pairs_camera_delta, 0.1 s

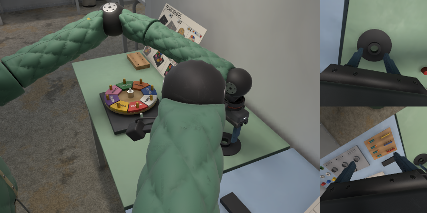R 47 146 503, 1 80 60, -15 -59 79, 110. L 233 93 960, 0 80 60, -53 -51 68, 60. Base. Camera 706, -1 -80 -60

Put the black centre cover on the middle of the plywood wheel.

R: position x=+0 y=+0 z=+0 | L: position x=+0 y=+2 z=+1 rotation rx=+0.0 ry=+0.2 rz=-0.2 | base forward=+0 left=+0 turn_left=+0.0
